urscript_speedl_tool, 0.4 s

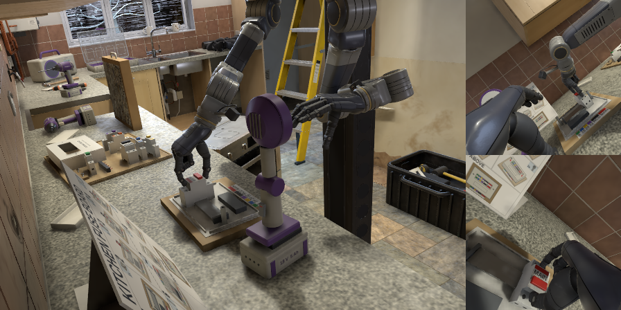R -144 406 886, -2 100 0, -88 -2 -47, 30, tips 16 14 124, 18 73 126, 6 45 62, -10 43 56, -22 42 51. L 151 312 874, -63 77 -15, 74 64 18, 96, tips 15 12 123, 21 -106 124, 4 -106 125, -13 -107 122, -28 -104 102. Base. Camera 1402, -4 37 93, 99 10 0

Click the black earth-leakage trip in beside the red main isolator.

speedl(in_tool([-0.099, 0.016, -0.113, -0.01, -0.07, -0.37]), a=5) # right
rq_move(149) # right
set_thumb([-0.001, -0.014, 0.000]) # right
set_index([-0.005, 0.023, 0.000]) # right
set_middle([0.000, -0.004, 0.021]) # right
set_ring([0.001, -0.004, 0.012]) # right
set_little([0.000, -0.003, 0.010]) # right
speedl(in_tool([-0.001, 0.000, 0.000, 0.00, 0.00, 0.00]), a=5) # left
rq_move(0) # left
set_thumb([0.000, 0.000, 0.000]) # left
set_index([0.000, 0.000, 0.000]) # left
set_middle([0.000, 0.000, 0.000]) # left
set_ring([0.000, 0.000, 0.000]) # left
set_little([0.000, 0.000, 0.000]) # left
set_base([0.000, 0.000, 0.000])
